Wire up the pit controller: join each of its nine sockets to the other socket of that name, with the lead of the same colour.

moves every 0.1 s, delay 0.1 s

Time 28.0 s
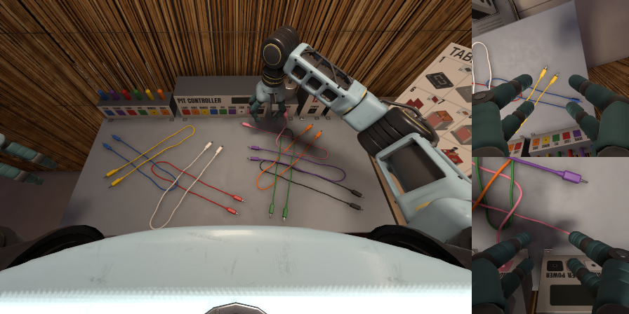C564 R525615345501600499400501500040t519472631i519528631m481529631r481472631e581575296 L396583284500600500405500530040t519528631i519472631m481472631r481528631e384527208 E500563

R471519508
R486519511
R497513509
hold
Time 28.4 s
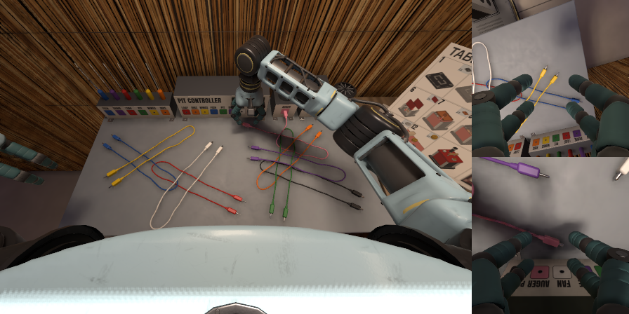C564 R512622348500600499400500500040t519472631i519528631m481529631r481472631e570576298 L397583284500600500405500530040t519528631i519472631m481472631r481528631e384527208 E500563

hold
R501500499501501500500
hold
hold
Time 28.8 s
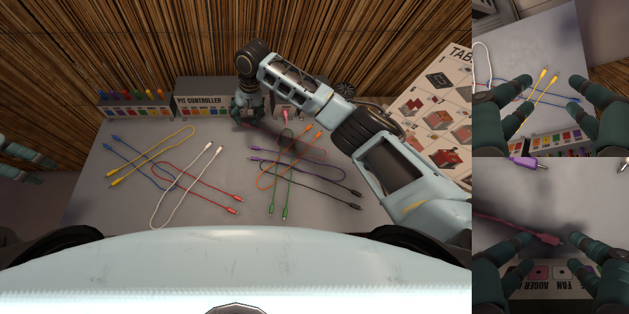C564 R512623349500600500400500500040t519472631i519528631m481529631r481472631e569577298 L397583284500600500405500531040t519528631i519472631m481472631r481528631e384527208 E500563

R513503498
R524507497
R527513497
R521517497e516504495
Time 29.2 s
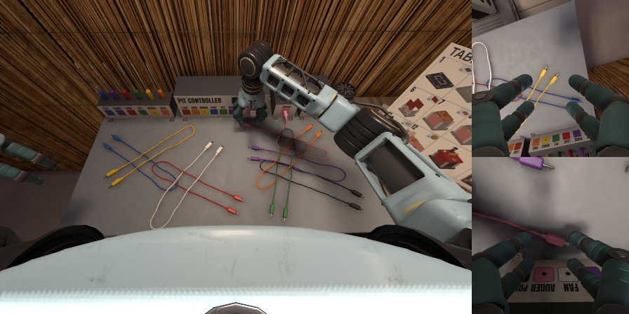C564 R516624349500600500400500501040t519472631i519528631m481529631r481472631e572578297 L397583284500600500405500530040t519528631i519472631m481472631r481528631e384527208 E500563

R512518498
R505516498
R501511499
R500507499
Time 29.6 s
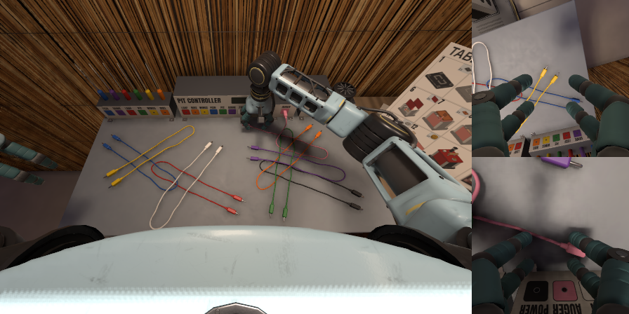C564 R521631348500600500400500501040t519472631i519528631m481529631r481472631e576579295 L396583284500600500405500531040t519528631i519472631m481472631r481528631e384527208 E500563

R501503498
R501501496
R501500493
R501500489
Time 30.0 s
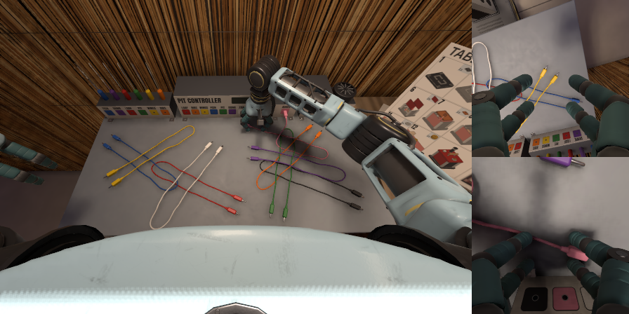C564 R521632348500600500400500501040t518472631i519528631m481529631r481472631e576580295 L396583284500600500405500530040t519528631i519472631m481472631r481528631e384527208 E500563

R501500486
R502500484
R501500484
R501499485500499500500
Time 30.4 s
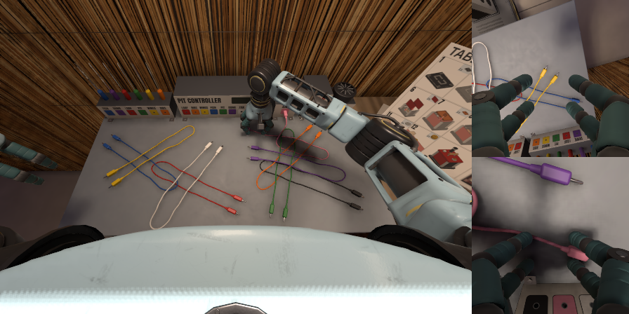C564 R521632343500600500400500501040t518472631i519528631m481529631r481472631e579581293 L396583284500600500405500530040t519528631i519472631m481472631r481528631e384527208 E500563

R501493489500494500500
R501486493500486500500
R501484497500474501500
R500487498500464501500
